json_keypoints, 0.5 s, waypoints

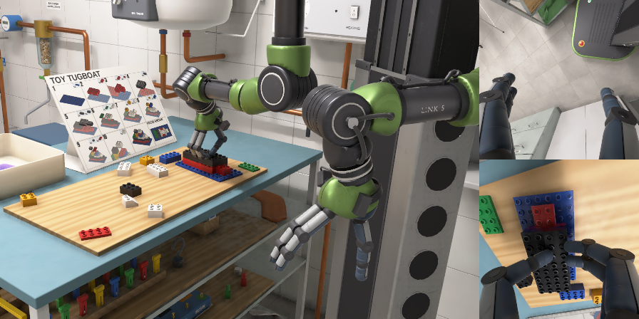R 154 -524 59, -1 0 -100, 86 51 -1, 15, tips 0 -17 129, 12 15 130, -12 15 130. L 148 223 140, 28 0 -96, -96 0 -28, 126, tips 0 75 145, 12 -74 147, -12 -74 147. Base. Camera 470 819 529, -28 -90 -32, -96 28 5
{"right": {"points": [155.3, -523.9, 179.2, 139.0, -533.3, 59.4, 168.8, -515.4, 59.0], "thumb": [0.0, -16.5, 128.7], "index": [11.5, 15.2, 129.8], "middle": [-11.5, 15.3, 130.0]}, "left": {"points": [114.3, 222.9, 254.9, 77.7, 222.9, 119.3, 217.9, 222.8, 160.1], "thumb": [0.0, 75.2, 145.4], "index": [11.5, -74.1, 146.5], "middle": [-11.5, -74.1, 146.5]}, "base": [0.0, 0.0, 0.000]}

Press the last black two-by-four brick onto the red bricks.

{"right": {"points": [154.6, -523.1, 163.3, 144.9, -527.5, 43.4, 162.1, -517.2, 43.3], "thumb": [0.0, -7.3, 123.9], "index": [11.5, 7.7, 126.8], "middle": [-11.5, 8.9, 127.3]}, "left": {"points": [114.4, 222.8, 254.9, 77.8, 223.0, 119.3, 218.1, 222.9, 160.1]}, "base": [0.0, -0.1, 0.000]}
